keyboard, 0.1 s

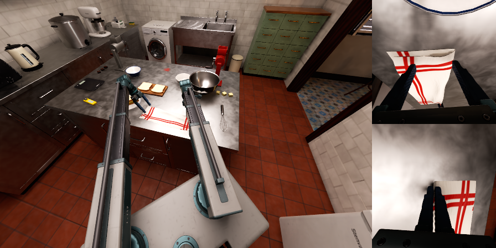R 40 679 609, 19 94 -30, -26 -24 -93, 3. L -302 669 697, 44 89 -12, 27 0 96, 73. Camera 700, 0 78 62, 100 0 0

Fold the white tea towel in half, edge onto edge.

R> d1 w1 z33
